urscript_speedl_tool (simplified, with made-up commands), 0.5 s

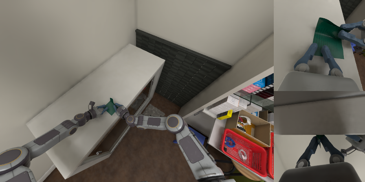R -156 647 243, -69 25 68, -65 20 -73, 2. L -243 666 235, 57 53 63, 74 0 -67, 12. Base. Head -6 60. Camera 1602, 0 87 50, 100 0 0

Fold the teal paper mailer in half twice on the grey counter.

right: speedl(in_tool([-0.001, 0.024, 0.001, 0.18, 0.01, -0.90]), a=5)
right: rq_move(236)
left: speedl(in_tool([0.000, 0.000, 0.000, 0.00, 0.00, 0.00]), a=5)
left: rq_move(213)
set_base([0.000, 0.000, 0.000])
set_head([0.00, 0.00])
